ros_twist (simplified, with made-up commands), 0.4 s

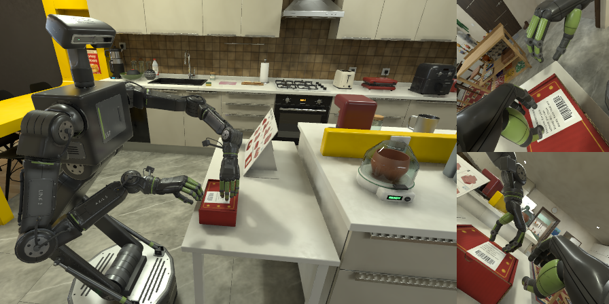R 426 -109 869, 67 7 -74, 73 9 67, 31, tips 15 24 124, 21 69 125, 4 70 125, -12 71 122, -28 73 109. L 523 -12 838, -2 3 -100, -5 100 3, 39, tips 15 -22 124, 21 -70 125, 3 -82 129, -13 -72 122, -27 -74 109. Base. Camera 606 -810 1394, -8 90 -43, 99 10 2

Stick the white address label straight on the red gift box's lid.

right_twist: {linear: {x: 0.039, y: -0.222, z: 0.019}, angular: {x: -0.02, y: 0.27, z: 0.05}}
right_gripper: {position: 0.031}
right_thumb: {thumb_x: 0.000, thumb_y: 0.000, thumb_z: 0.000}
right_index: {index_x: 0.000, index_y: 0.000, index_z: 0.000}
right_middle: {middle_x: 0.000, middle_y: 0.000, middle_z: 0.000}
right_ring: {ring_x: 0.000, ring_y: 0.000, ring_z: 0.000}
right_little: {little_x: 0.000, little_y: 0.000, little_z: 0.000}
left_twist: {linear: {x: -0.054, y: 0.000, z: -0.002}, angular: {x: 0.00, y: 0.00, z: 0.00}}
left_gripper: {position: 0.034}
left_thumb: {thumb_x: 0.000, thumb_y: 0.000, thumb_z: 0.000}
left_index: {index_x: 0.000, index_y: 0.000, index_z: 0.000}
left_middle: {middle_x: 0.002, middle_y: 0.013, middle_z: -0.004}
left_ring: {ring_x: 0.000, ring_y: 0.000, ring_z: 0.000}
left_little: {little_x: 0.000, little_y: 0.000, little_z: 0.000}
cmd_vel: {linear: {x: 0.000, y: 0.000}, angular: {z: 0.000}}
